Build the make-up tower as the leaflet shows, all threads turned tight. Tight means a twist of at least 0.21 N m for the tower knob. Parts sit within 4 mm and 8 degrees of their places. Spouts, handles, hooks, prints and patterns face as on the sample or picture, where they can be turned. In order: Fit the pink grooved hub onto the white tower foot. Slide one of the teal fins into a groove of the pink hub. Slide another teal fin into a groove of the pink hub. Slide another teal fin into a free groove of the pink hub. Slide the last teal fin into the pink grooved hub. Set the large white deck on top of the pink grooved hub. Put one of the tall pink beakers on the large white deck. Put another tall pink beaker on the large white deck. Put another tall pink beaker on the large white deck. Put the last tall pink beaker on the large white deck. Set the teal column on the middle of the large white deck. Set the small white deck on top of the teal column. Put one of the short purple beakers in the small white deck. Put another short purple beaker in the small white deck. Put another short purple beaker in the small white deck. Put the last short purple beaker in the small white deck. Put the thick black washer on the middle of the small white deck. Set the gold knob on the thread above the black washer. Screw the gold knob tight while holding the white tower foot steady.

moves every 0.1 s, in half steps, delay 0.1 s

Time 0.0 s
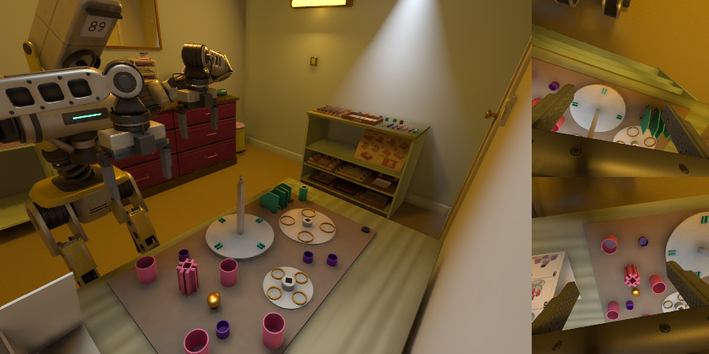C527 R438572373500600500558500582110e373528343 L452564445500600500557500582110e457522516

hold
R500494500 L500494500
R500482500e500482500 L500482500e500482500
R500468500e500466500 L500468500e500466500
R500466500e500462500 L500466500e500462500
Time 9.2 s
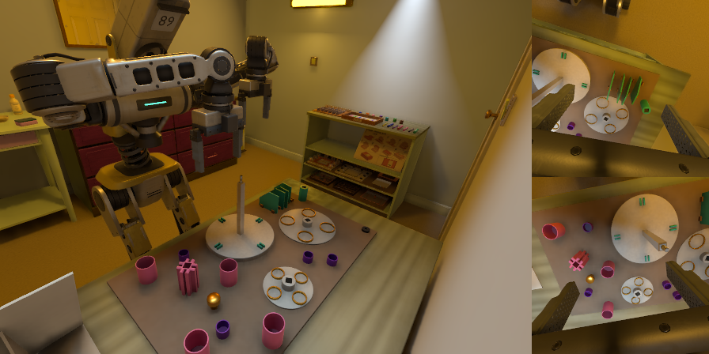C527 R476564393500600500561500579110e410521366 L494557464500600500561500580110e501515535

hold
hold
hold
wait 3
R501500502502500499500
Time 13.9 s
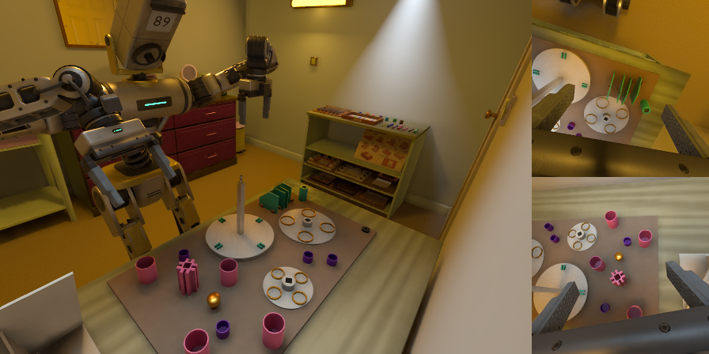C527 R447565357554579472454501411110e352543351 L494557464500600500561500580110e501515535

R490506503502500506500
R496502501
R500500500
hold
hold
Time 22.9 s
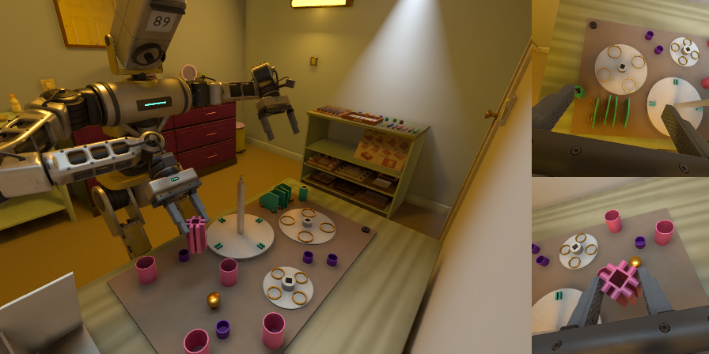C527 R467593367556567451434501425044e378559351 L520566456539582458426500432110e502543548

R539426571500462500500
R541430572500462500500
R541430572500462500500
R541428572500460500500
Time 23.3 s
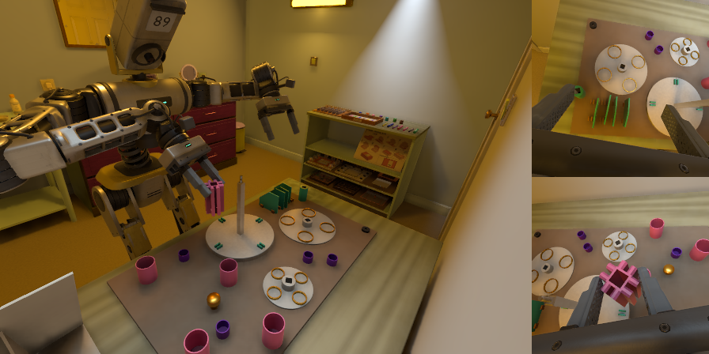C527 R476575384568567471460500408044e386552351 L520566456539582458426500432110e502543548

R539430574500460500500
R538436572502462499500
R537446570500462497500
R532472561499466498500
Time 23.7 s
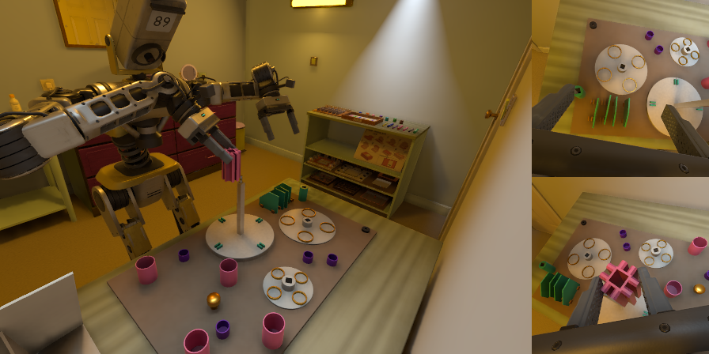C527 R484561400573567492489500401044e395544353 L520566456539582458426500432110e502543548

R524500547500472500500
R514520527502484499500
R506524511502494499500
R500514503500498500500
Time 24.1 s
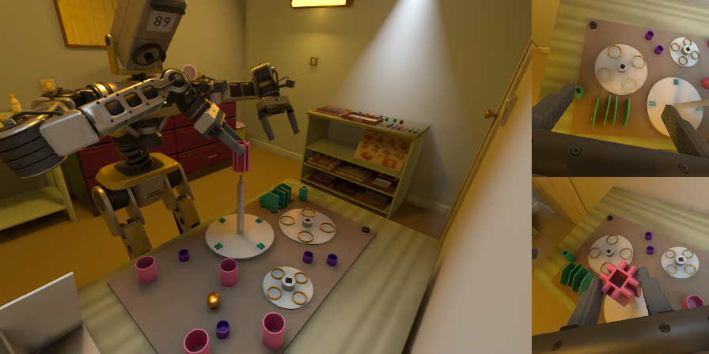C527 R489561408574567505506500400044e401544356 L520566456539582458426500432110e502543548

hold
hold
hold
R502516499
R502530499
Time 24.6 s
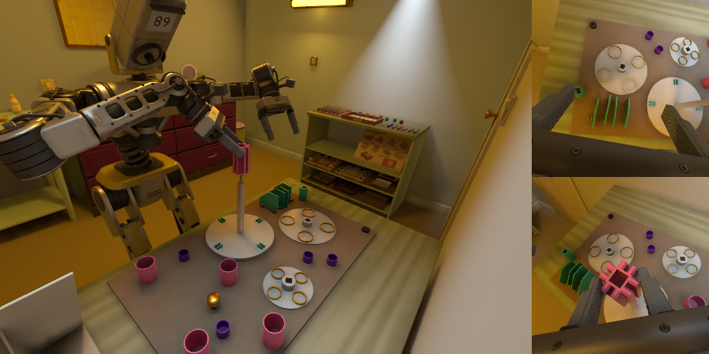C527 R489562409574567505507500400044e401546356 L520566456539582458426500432110e502543548

R500536500
R499532498
R500526500
R500520500
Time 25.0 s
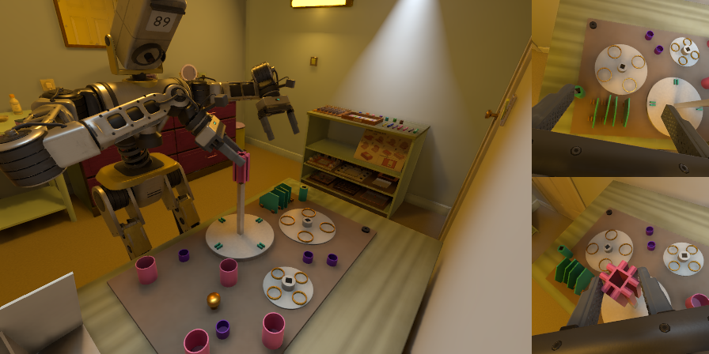C527 R489569408574567505506500400044e400549355 L520566456539582458426500432110e502543548

R498524501
R500532500
R500546500
R500562500
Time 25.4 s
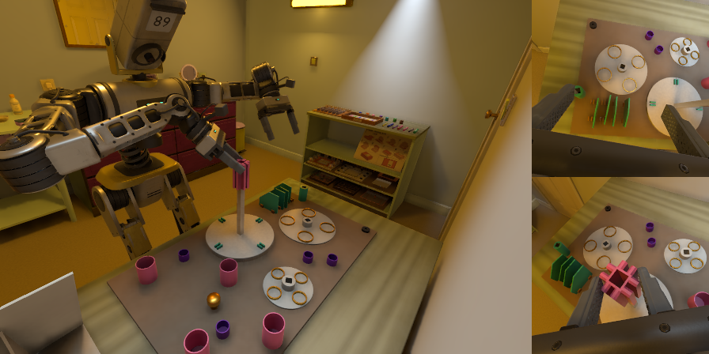C527 R489575409574567505506500400044e399553355 L520566456539582458426500432110e502543548

R500572500
R500578500
R500580500
R500580500
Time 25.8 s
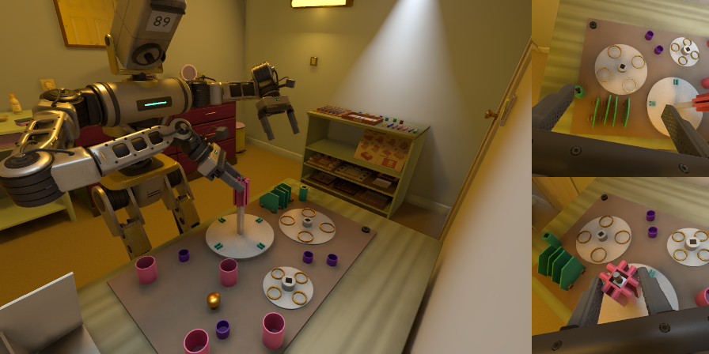C527 R489590409574567505506500400044e397561356 L520566456539582458426500432110e502543548

R500578500
R500574500
R500562500
R500548500
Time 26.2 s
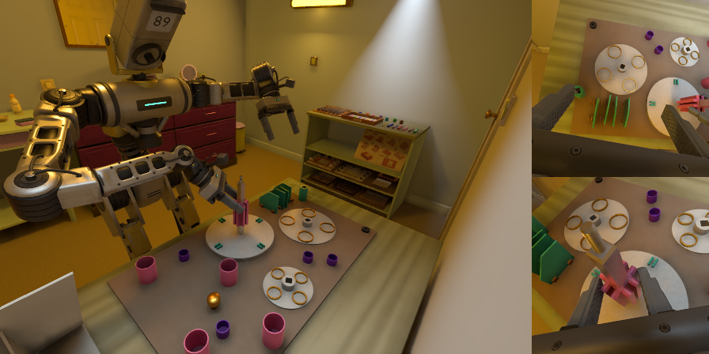C527 R489607409574567505506500400044e395570358 L520566456539582458426500432110e502543548

R500532500
R500522500
hold
hold
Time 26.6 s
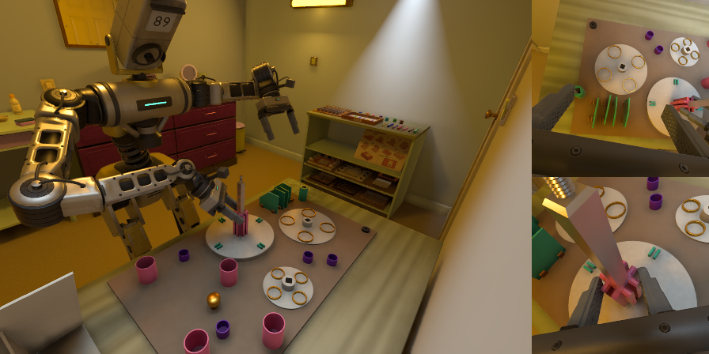C527 R489615409574567505506500400044e394574359 L520566456539582458426500432110e502543548

hold
R500502500500500500510 L495514494
R497500500500500500509 L490530487503496500500
R490488497 L485550481504494502500
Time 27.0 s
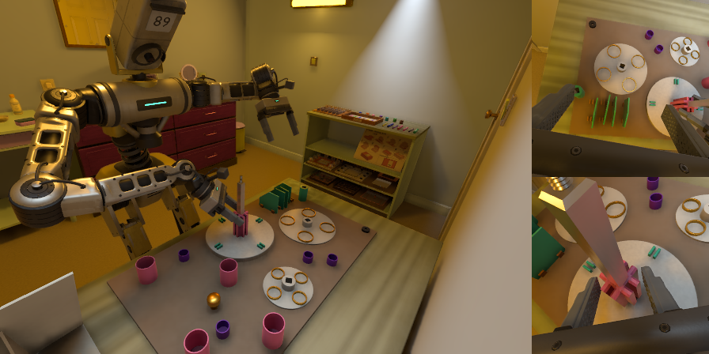C527 R489615409574567505506500400053e394574359 L519568455539582458427500432110e503543547

R480472497500502500500 L482564476504494505500
R465456494500504503500 L479580473505492506500
R455444487499506506500 L479592473504492505500
R442438474500512507500 L482596476502492503500
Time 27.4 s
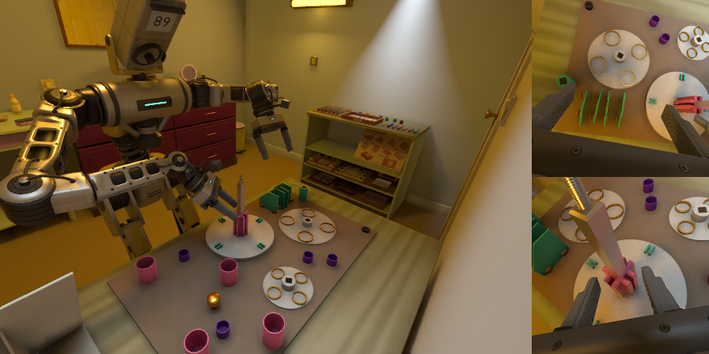C527 R483608407573568503504500400053e391571357 L515583450538585463431500428110e506547541

R434436463500516510500 L485594481504494502460
R431444447500522513500 L490584487504496502460
R433454433501528514500 L492570493501498502460
R435466422503532518500 L496548498501498502460
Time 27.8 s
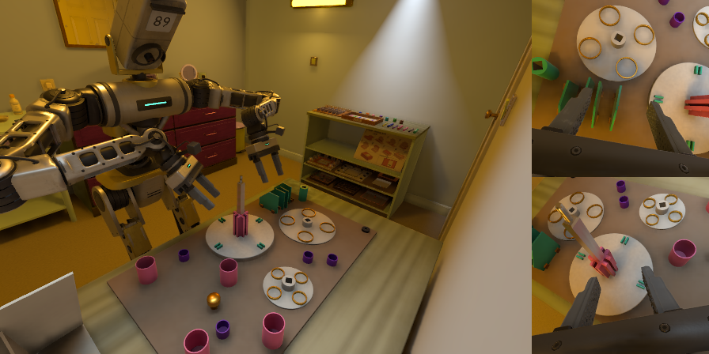C527 R469595398568573493490500400053e382562352 L512603446538586467434501425056e507555535

R437476415503534520500 L499530498501498502462
R439480411504534522500 L500514500
R440482410506536521500
R440484412507536520500
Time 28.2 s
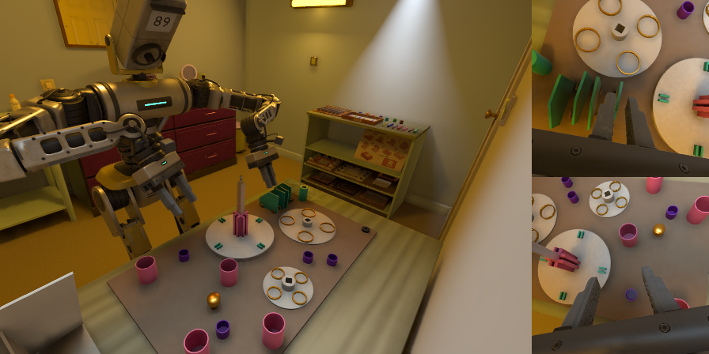C527 R455590380553582481466500406053e369554349 L512608446538587468434500425014e507559534

R442490418509534518500
R452496431508528514500
R463504445506522511500
R476512466503514508500
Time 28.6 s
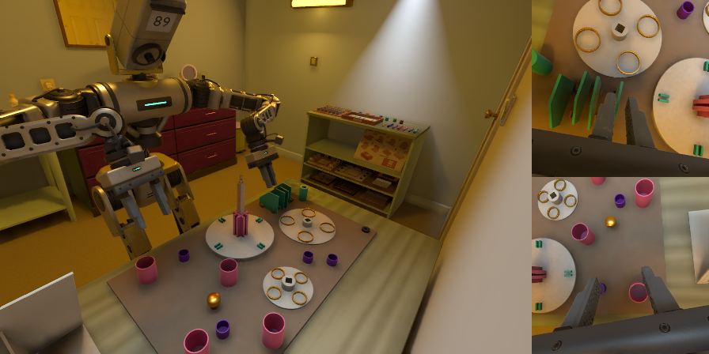C527 R444588363538589476445500416053e358550350 L512608446538587468434500425014e507559534

R487516483502508503500
R495512494501504502500
hold
hold
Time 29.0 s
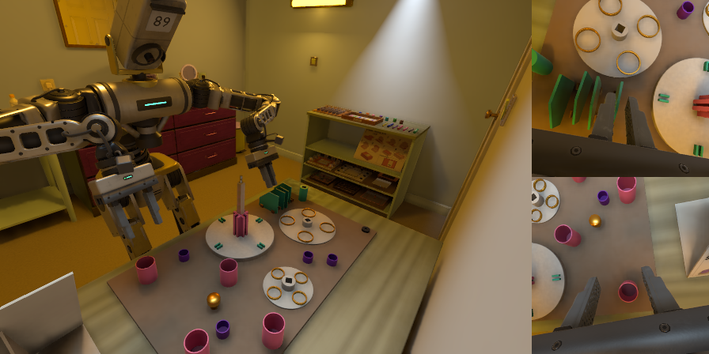C527 R441591360534591475441500420053e355550351 L512608446538587468434500425014e507559534

hold
L502514499
L502530499
L500544500500502500500
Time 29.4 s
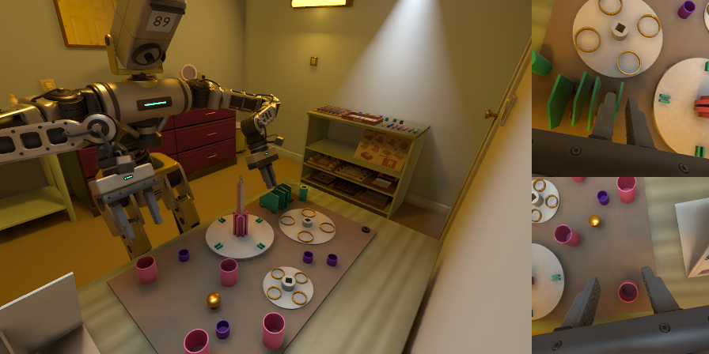C527 R441591360534591475441500420053e355550350 L512610446538587468434500425014e507559534

L500548500
L500540500
L500526500
L500512500
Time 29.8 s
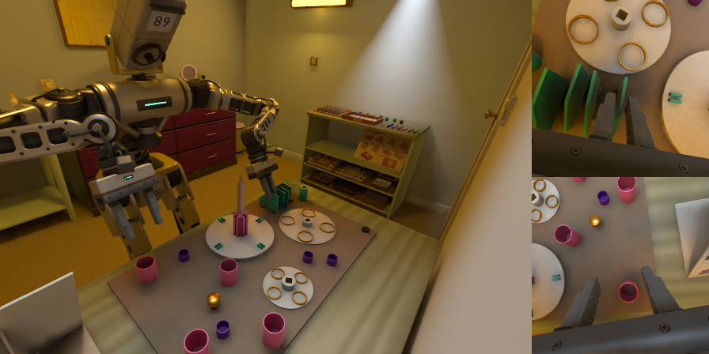C527 R441591360534591475441500419053e355550350 L512619446537587467434501425014e506563534

hold
hold
L498500501498500501486
hold
L500500500
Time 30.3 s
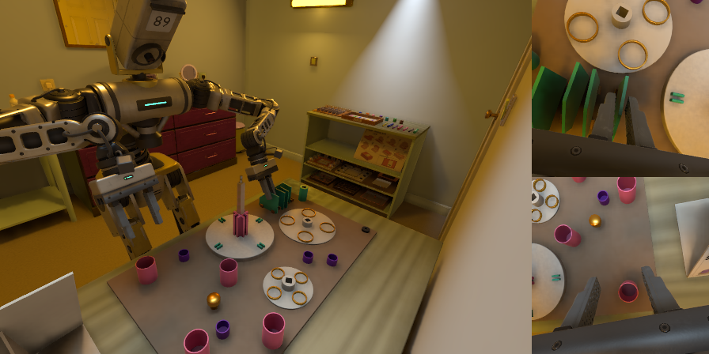C527 R441591360534591475441500419053e355550350 L512620446537587467434500425009e506563534

hold
hold
hold
L497482500
L493462498
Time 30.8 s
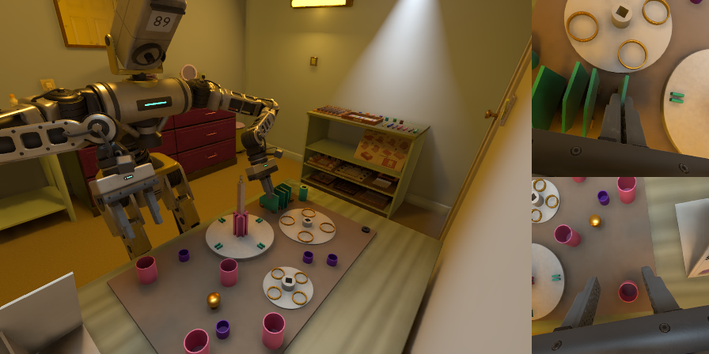C527 R441591360534591475441500419053e355550350 L512620446537587467434500425002e506563534

L479444489
L459434479
L437434470
L419444464
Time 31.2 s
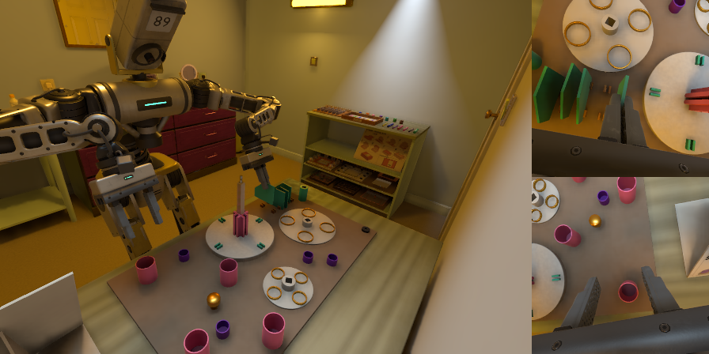C527 R441591360534591475441500419053e355550350 L506607443537587467434500425002e508560531

L411454457
L411458450500498500500e508494385
L423460436e498484373
L439462424e489482377
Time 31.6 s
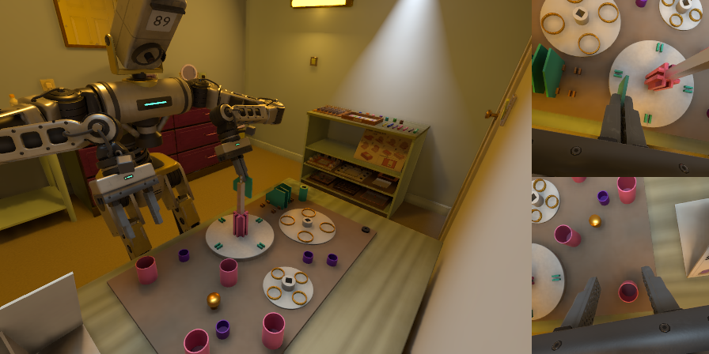C527 R441590360534591475441500419053e355550350 L487597433538586467434500425002e510559511

L463472422e482490401
L483484429e481494429
L496504452e488500461
L499518476
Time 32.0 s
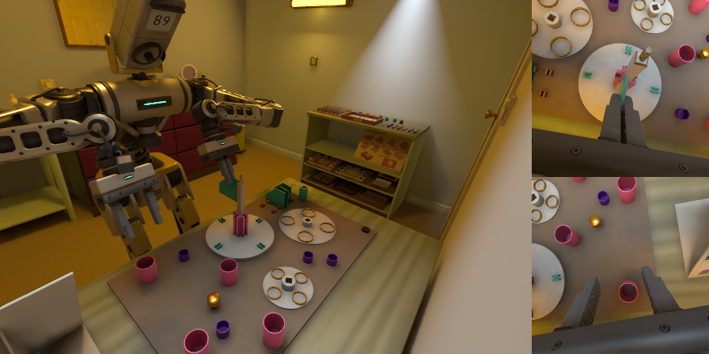C527 R441590360534591475441500419053e355550350 L480592417538587467434500424002e507557489

L500514493
L499506498
hold
hold
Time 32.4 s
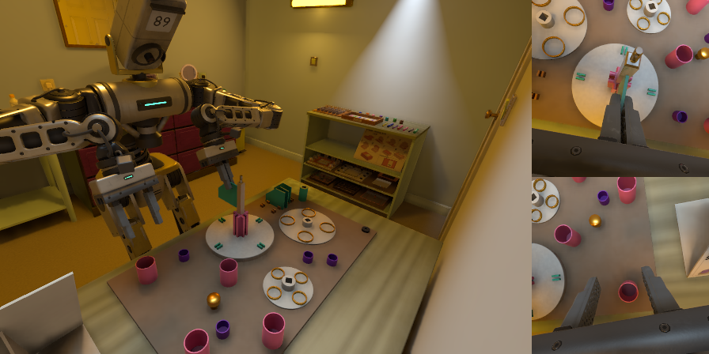C527 R441590360534591475441500419053e355550350 L480595415537587467434500425002e507558487

L500508500
L500516500
L503518500
L502516499
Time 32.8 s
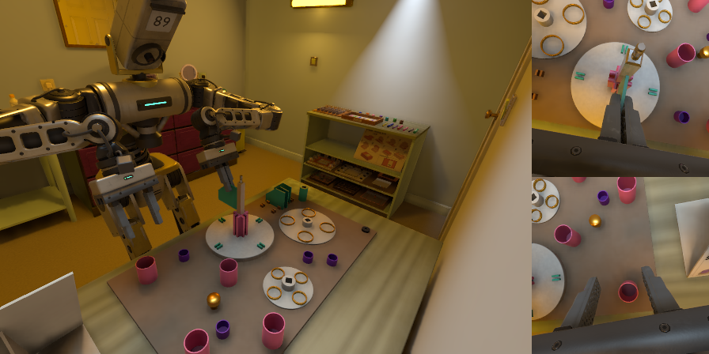C527 R441591360534591475441500419053e355550350 L480597415537587467434500425002e506559487

L500522500
L500530500
L500542500
L500552500
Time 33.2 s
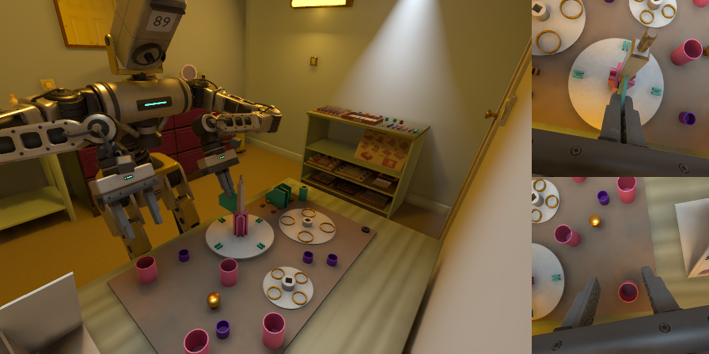C527 R441591360534591475441500419053e355550350 L480602415538587467434500425002e506561488

L498552501
L500544500
L500534500
L500524500
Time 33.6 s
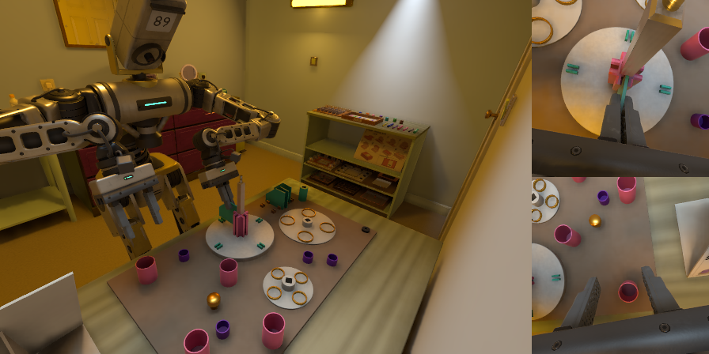C527 R441591360534591475441500419053e355550350 L480613415537587467434500425002e505566489

L500516500
L500512500
L500508500
hold
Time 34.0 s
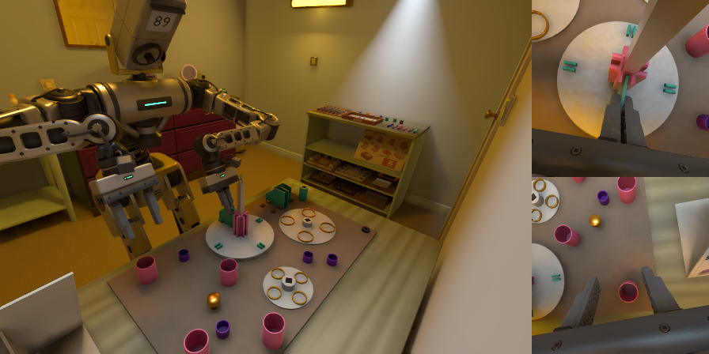C527 R441591360534591475441500419053e355550350 L480616415537587467434500425002e505568489

hold
L500502500502498499513
hold
L500500500500500500500
hold
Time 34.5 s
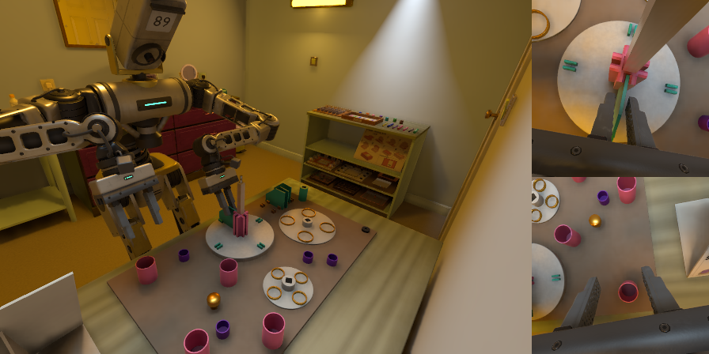C527 R441591360534591475441500419053e355550350 L480617415538587468435501424015e504568489

L497490502
L492476506498498501500
L488458514497494502500
L486442524495488506500
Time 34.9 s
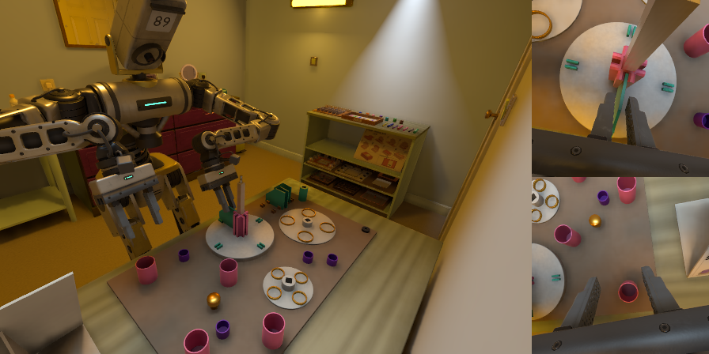C527 R441591360534591475441500419053e355550350 L479613416538587467436499424015e505568489

L488436534493474513500
L497446545487456523500
L508466550482442526500e514486537
L519488548484436528500e514492547
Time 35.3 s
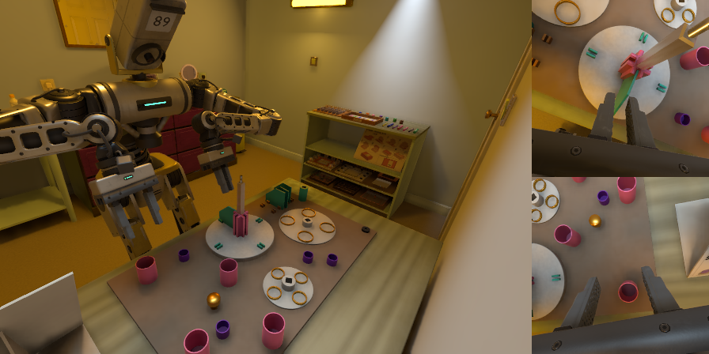C527 R441591360534591475441500419053e355550350 L477601424534589469457485411015e506565492

L529500544484434528500
L533506543485434529500
L537506542485432527500
L541504539487432525500
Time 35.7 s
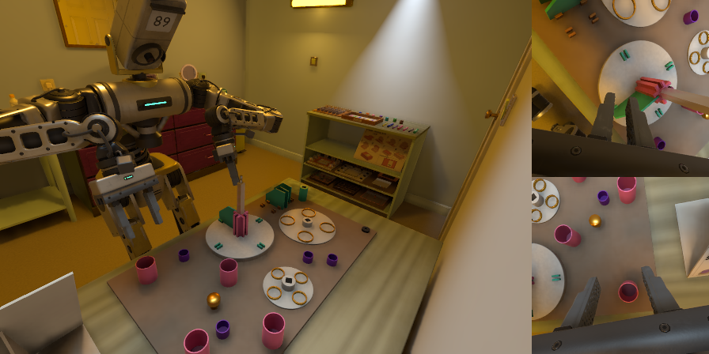C527 R441591360534591475441500419053e355550350 L483601434529592474509470405015e508566504

L543504540487432525500
L546506537487432525500
L546506537488430524503
L546504537490430523500
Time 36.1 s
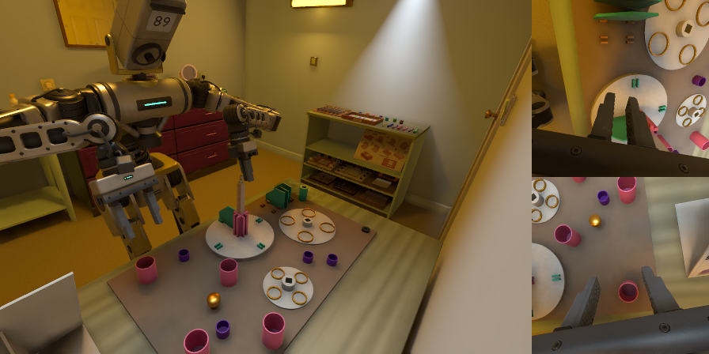C527 R441591360534591475441500419053e355550350 L493602443524595478560468427016e508569517

L546504537491430522500
L548504539493430520500
L548504539493430520500
L545504539493430518500
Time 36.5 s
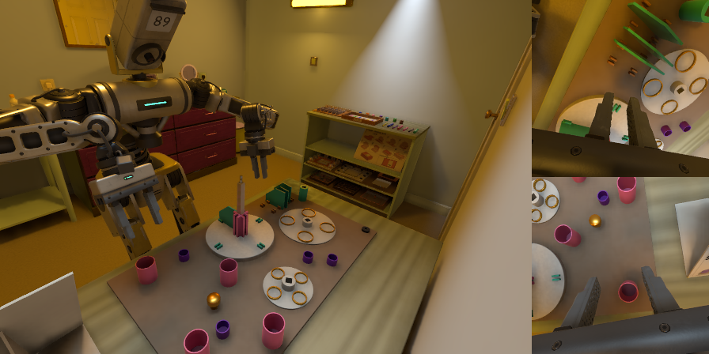C527 R441591360534591475441500419053e355550350 L503602451518597483593478470018e506570527

L545506539496428518500
L546506537496428518500
L546506537497428515500
L545508539498430514500
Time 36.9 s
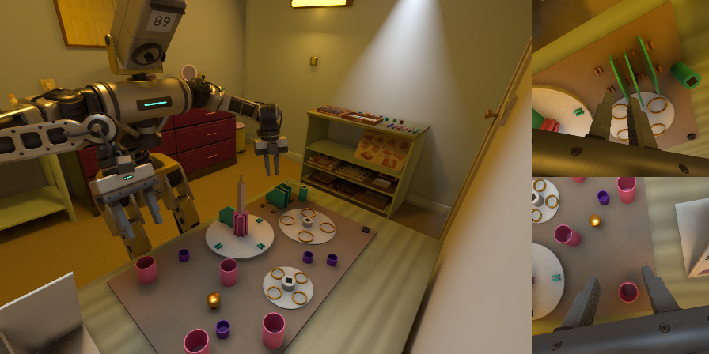C527 R441591360534591475441500419053e355550350 L513604459512599488597491524018e504569535

L541512534500436513500
L534516527500446510500e495494516
L525520519500462507500
L514522512501478504500
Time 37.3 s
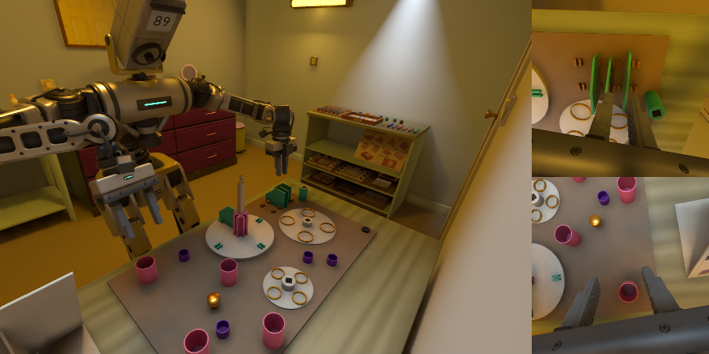C527 R441590360534591475441500419053e355550350 L521607466508599492577499563018e503568539

L506518505
L501508502500498500500
hold
hold
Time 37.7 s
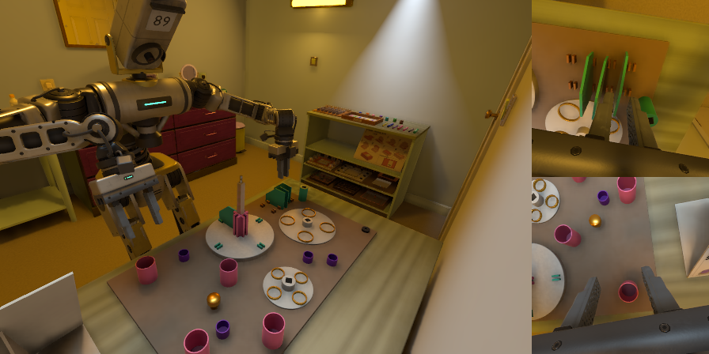C527 R441591360534591475441500419053e355550350 L523609467507600493573500569018e502569540

hold
L500514500
L500528500
L500542500
L500546500
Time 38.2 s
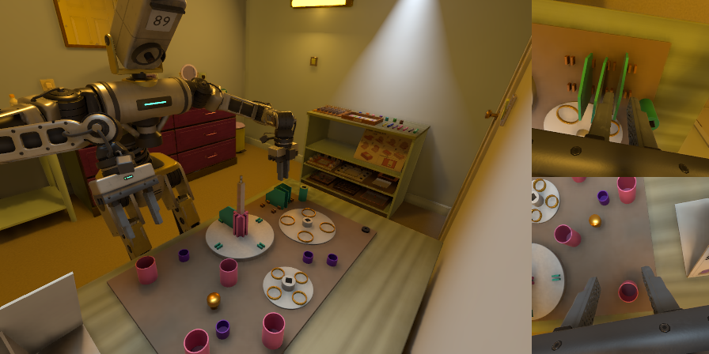C527 R441591360534591475441500419053e355550350 L523612467507599493573500568018e502570540

L500538500
L500526500
L500512500
L500504500
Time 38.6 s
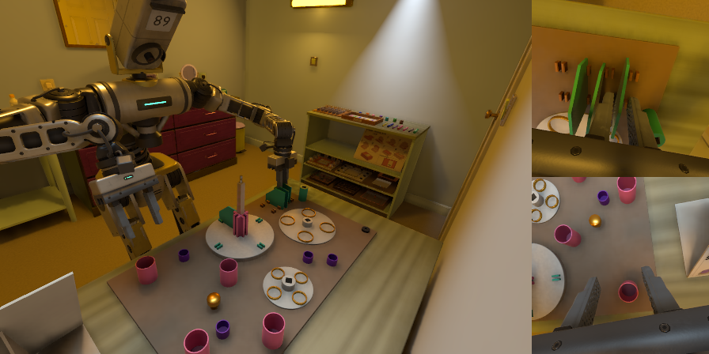C527 R441591360534591475441500419053e355550350 L523620467507599493573500568018e500572541

hold
L500500500500500500482
hold
hold
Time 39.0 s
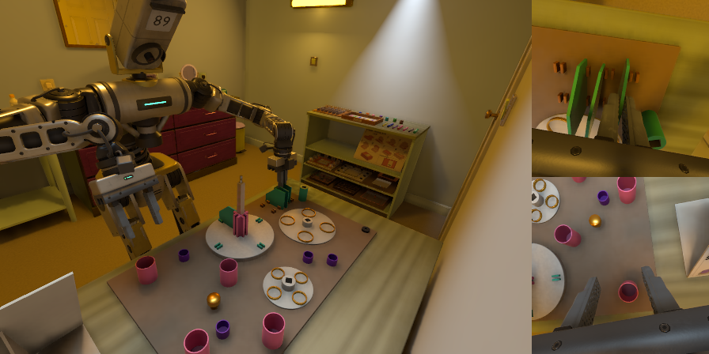C527 R441591360534591475441500419053e355550350 L523621467507599493573500568003e500572541

hold
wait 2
L500482500500502500500
L500464500500506500500
L499442496500512500500
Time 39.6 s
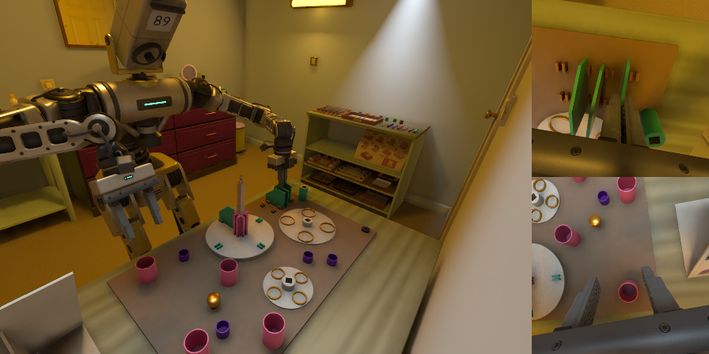C527 R441591360534591475441500419053e355550350 L523618467507599492574500567002e500572541

L500424490500520500500
L498414474500536500500
L495416458500552500500
L492438443500564500500e526478439
